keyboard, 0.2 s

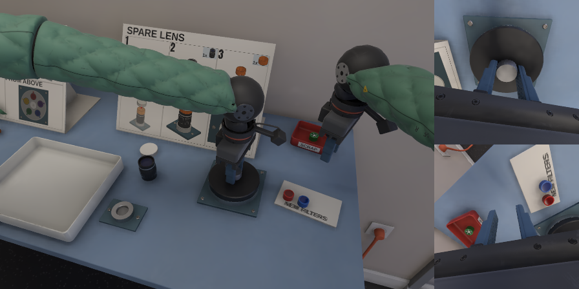R 266 476 484, 0 100 0, -63 0 -77, 32. L 48 529 464, 0 100 0, -45 0 -89, 33. Camera 585, 1 69 73, 100 -1 0

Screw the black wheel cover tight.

L> f1 e3 x33
